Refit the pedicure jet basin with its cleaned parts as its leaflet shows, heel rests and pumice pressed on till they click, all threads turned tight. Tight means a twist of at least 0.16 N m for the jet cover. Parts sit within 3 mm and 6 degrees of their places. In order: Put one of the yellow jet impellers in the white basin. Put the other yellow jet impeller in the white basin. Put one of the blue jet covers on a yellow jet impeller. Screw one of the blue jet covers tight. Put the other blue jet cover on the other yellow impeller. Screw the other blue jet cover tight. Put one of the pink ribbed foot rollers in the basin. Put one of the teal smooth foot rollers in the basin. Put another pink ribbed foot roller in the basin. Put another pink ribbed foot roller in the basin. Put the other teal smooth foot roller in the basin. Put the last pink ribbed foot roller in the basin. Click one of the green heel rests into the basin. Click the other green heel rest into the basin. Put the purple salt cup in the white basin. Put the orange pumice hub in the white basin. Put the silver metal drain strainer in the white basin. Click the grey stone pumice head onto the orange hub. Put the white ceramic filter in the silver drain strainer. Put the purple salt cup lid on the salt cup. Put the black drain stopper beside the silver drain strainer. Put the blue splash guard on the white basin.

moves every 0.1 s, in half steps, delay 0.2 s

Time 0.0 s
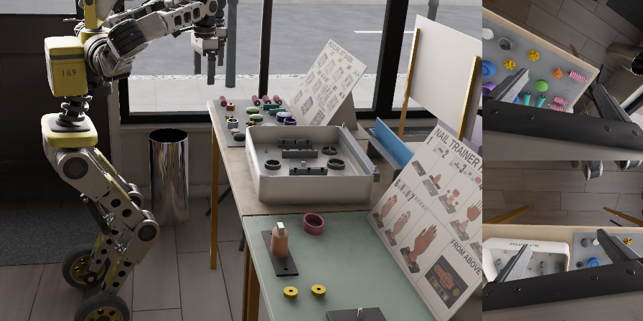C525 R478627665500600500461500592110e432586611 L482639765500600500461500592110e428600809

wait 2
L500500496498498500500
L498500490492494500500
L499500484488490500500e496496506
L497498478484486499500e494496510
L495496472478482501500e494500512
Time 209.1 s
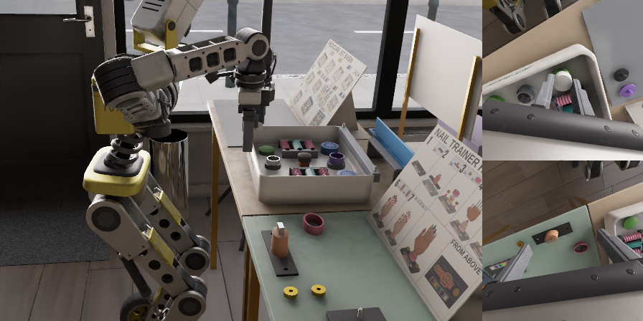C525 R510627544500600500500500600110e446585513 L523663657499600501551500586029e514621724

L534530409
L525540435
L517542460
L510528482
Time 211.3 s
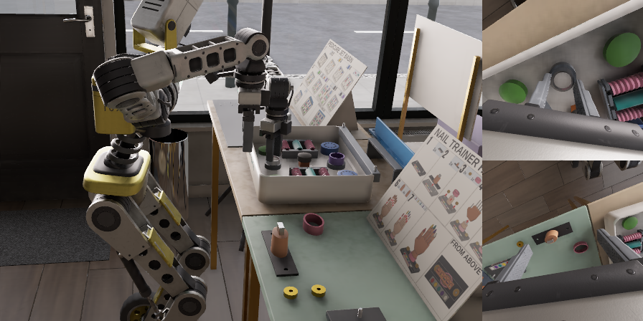C525 R510627544500600500500500600110e446585513 L532677633500600500551500586039e521627704

hold
L504484516
L511468537
L521466561
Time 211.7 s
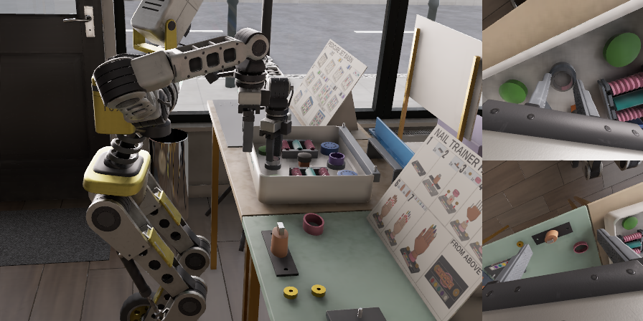C525 R510627544500600500500500600110e446585513 L533675634500600500551500586039e521626705

L528470579
L533474592
L533480598500500500491
L534484599e465488572
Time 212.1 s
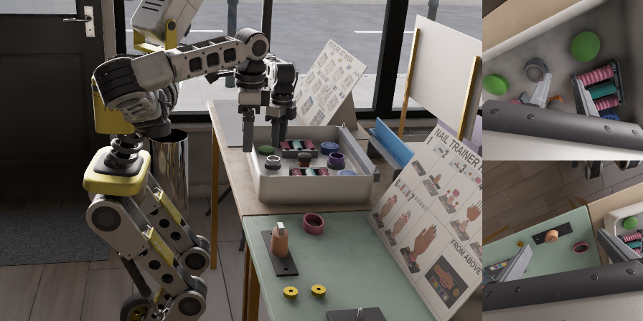C525 R510627544500600500500500600110e446585513 L538668650500600500551500586039e517623719

L534484599e463488565
L534486599e463494557
L536490598e465496550
L536496598e465492547
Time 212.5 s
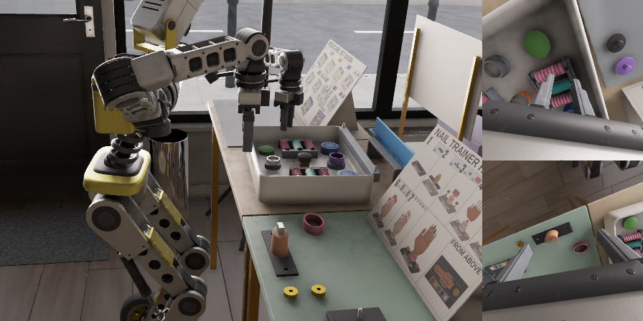C525 R510627544500600500500500600110e446585513 L546665672500600500551500586030e508622733

L533502598
L533512595
L530526586
L520540559
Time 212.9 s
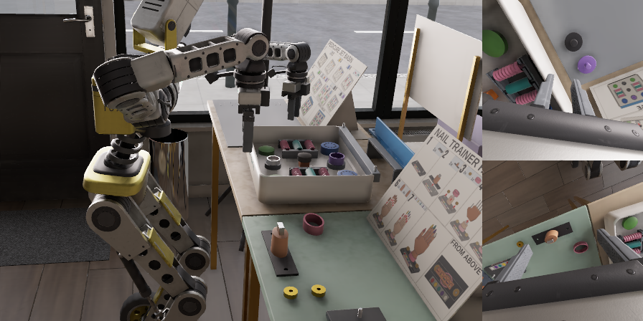C525 R510627544500600500500500600110e446586513 L553666694500600500551501586030e501621743

L513542532
L506528511
L500510503
hold
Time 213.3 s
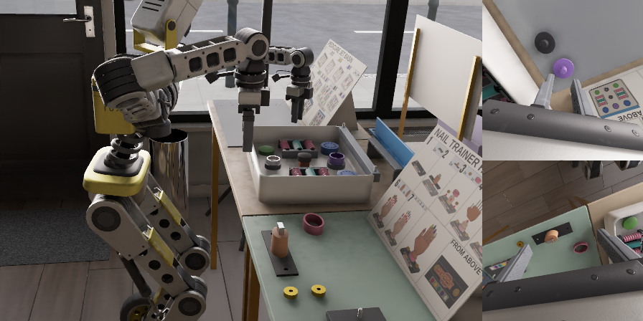C525 R510627544500600500500500600110e446585513 L556673703500600500551500586030e498624745

L500500500
L500506500
L501534499
L500562500
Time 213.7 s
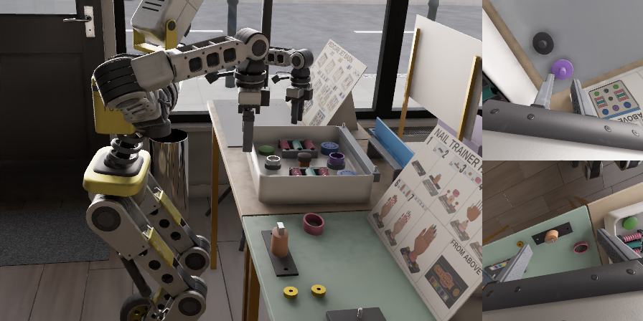C525 R510627544500600500500500600110e446585513 L556674703500600500551500586030e498625745

L500558500
L500534500
L500514500
hold
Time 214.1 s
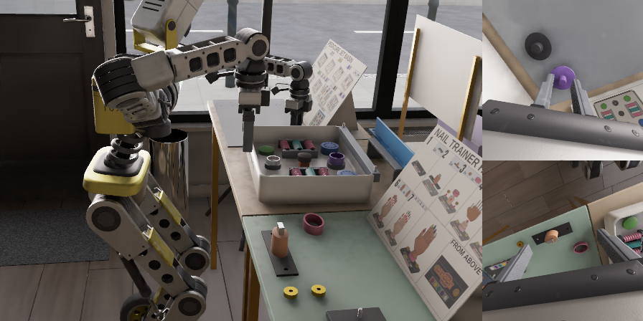C525 R510627544500600500500500600110e446585513 L556685703500600500551500586030e498629745

hold
L500500500500500500470
hold
hold
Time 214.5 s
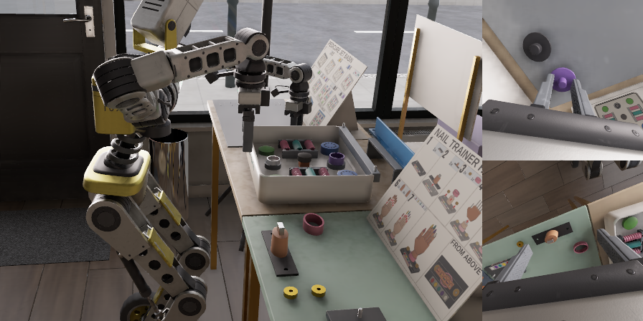C525 R510627544500600500500500600110e446585513 L556685703500600500551500586015e497629745

hold
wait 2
L500476497
L501450496
L506428486e510470493
